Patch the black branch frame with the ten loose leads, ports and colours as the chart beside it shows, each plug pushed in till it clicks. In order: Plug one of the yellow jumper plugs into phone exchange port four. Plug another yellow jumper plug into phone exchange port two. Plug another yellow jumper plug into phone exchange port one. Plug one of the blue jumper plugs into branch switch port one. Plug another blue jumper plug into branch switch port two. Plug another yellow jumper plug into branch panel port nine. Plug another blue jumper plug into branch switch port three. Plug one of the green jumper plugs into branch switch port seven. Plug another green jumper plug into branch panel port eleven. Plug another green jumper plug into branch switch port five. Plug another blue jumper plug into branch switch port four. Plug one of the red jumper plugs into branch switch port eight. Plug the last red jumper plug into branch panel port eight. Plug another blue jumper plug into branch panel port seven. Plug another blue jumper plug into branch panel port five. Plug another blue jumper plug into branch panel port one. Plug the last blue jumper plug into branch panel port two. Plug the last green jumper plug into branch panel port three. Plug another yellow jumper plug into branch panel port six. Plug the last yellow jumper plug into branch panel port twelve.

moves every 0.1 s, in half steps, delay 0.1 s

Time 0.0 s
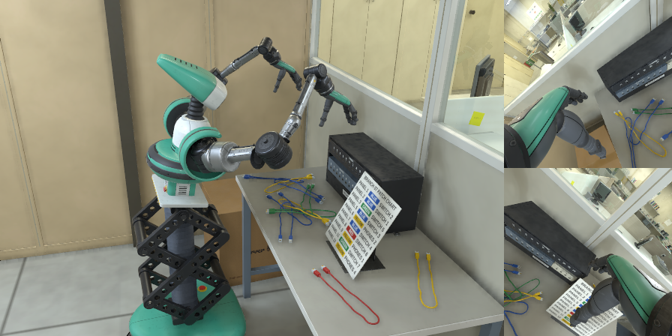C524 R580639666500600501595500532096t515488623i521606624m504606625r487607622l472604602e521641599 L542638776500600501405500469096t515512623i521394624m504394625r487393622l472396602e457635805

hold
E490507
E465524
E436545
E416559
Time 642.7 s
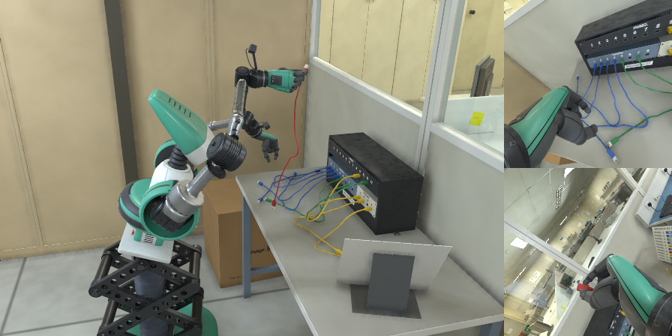C524 R547594667571501570570505429002t515534624i517556626m507545562r490543556l478542551e485635579 L524705732515598485429500430014t515473624i515432626m506457574r490460566l479461559e432687766

hold
hold
hold
hold
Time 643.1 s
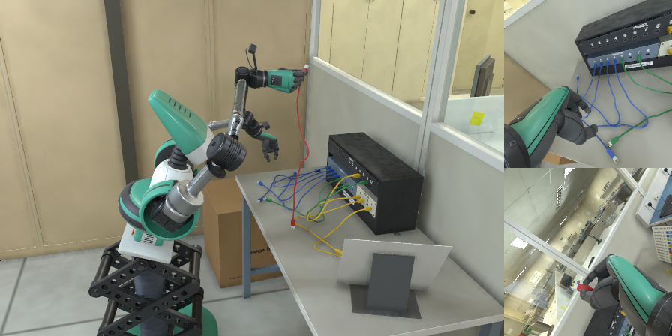C524 R547594667571501570570505429002t515534624i517556626m507545562r490543556l478542551e485635579 L524705731515598485429500430014t515473624i515432626m506457574r490460566l479461559e432687766

Rt506523491
hold
hold
hold
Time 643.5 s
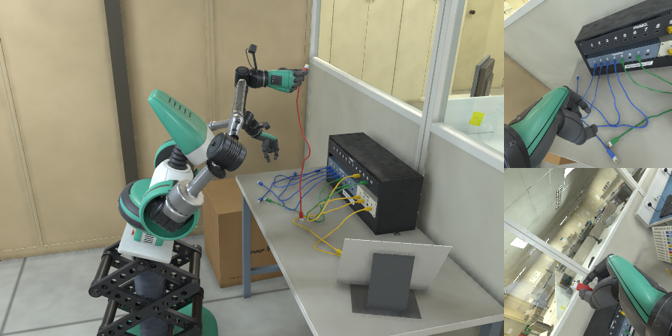C524 R547594667571501570570505429002t517534624i517556626m507545562r490543556l478542551e485635579 L524705731515598485429500430014t515473624i515432626m506457574r490460566l479461559e432687766

hold
hold
hold
hold
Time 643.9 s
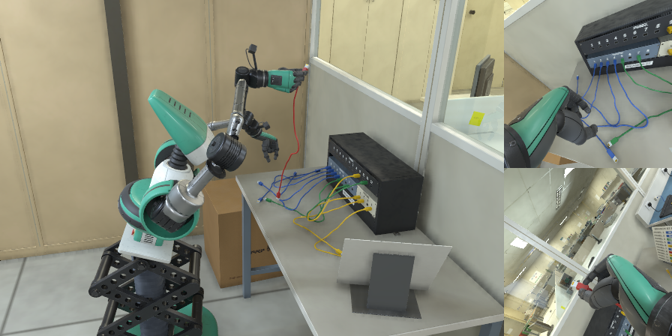C524 R547594667571501570570505429002t518534624i517556626m507545562r490543556l478542551e485635579 L524705731515598485429500430014t515473624i515432626m506457574r490460566l479461559e432687766

hold
Rt502523491
B501501505
B503502516
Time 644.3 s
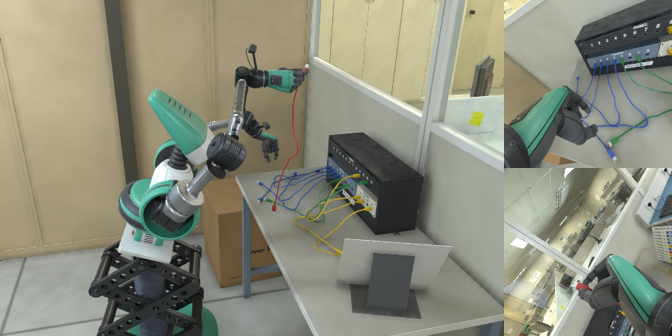C524 R547594667571501570570505429002t518534624i517556626m507545562r490543556l478542551e485635579 L524705732515598485429500430014t515473624i515432626m506457574r490460566l479461559e432687766

B506503530
B509505542
B511507553
B512508563
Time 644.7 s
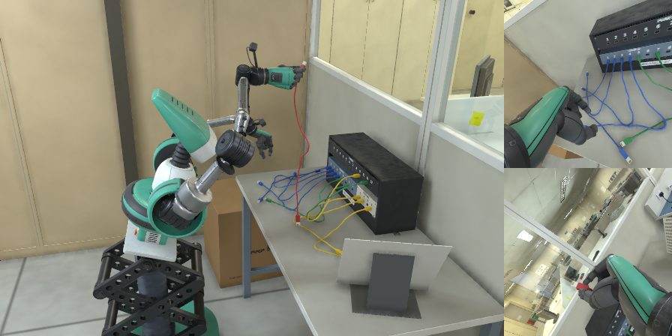C524 R546594682564501577577505436002t518534624i517556626m507545562r490543556l478542551e491635587 L517705744516598486436500423014t515473624i515432626m506457574r490460566l479461559e424687769

Rt501523491 B513508571
R496498501 B515509576
B516510579
B516510581
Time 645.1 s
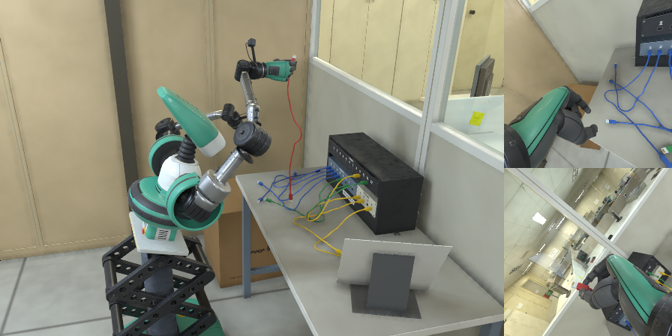C524 R539594713547501588588505453002t517534624i517556626m507545562r490543556l478542551e504635608 L498705768518598490453500412014t515473624i515432626m506457574r490460566l479461559e403687773

B515510579
B514509575
B513509569
B512507561
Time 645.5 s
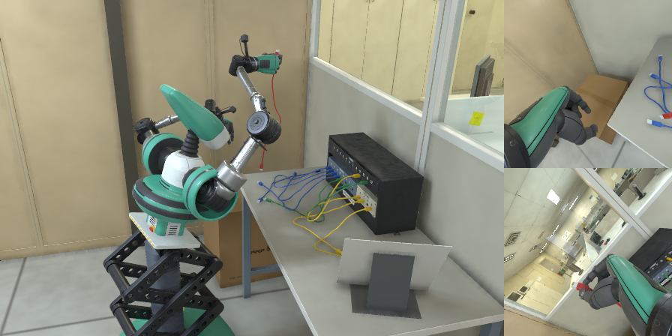C524 R524594745526501597596505474002t517534624i517556626m507545562r490543556l478542551e513635635 L472705789520598494473500404014t515473624i515432626m506457574r490460566l479461559e378687773

B510506550
B508504539
B506503526
B503502513
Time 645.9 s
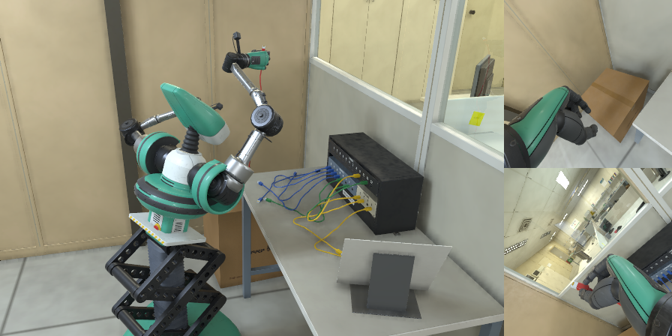C524 R512594763513501599599505487002t517534624i517556626m507545562r490543556l478542551e516635653 L454705799521598497487500401014t515473624i515432626m506457574r490460566l479461559e361687770

hold
hold
hold
hold
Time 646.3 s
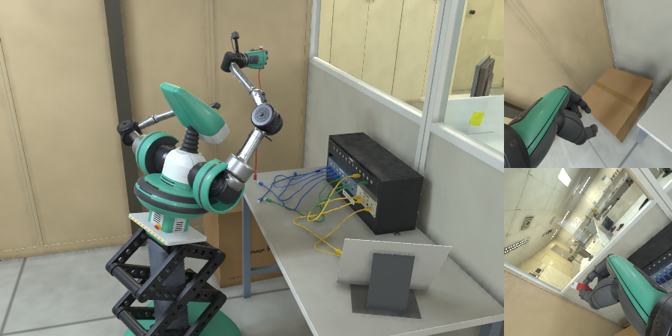C524 R510594764512501599599505488002t517534624i517556626m507545562r490543556l478542551e517635657 L452705800521598497488500401014t515473624i515432626m506457574r490460566l479461559e359687769

hold
hold
hold
hold
